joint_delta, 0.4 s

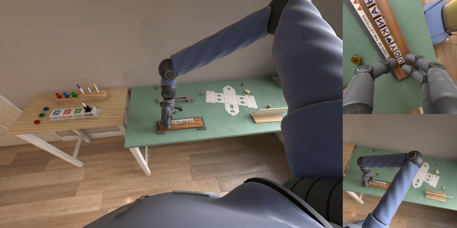R joints 102 26 -119 120 -62 3 31, 588 -57 845, -9 3 -100, -86 51 10, 18, tips 0 -21 176, 15 23 178, -15 16 176. Torso joints 695. Base. Camera 132 -15 1505, 62 -8 -78, -14 -99 0

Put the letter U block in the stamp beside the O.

R501500501499499502499522t500482501i500507500m500515502 B500500500
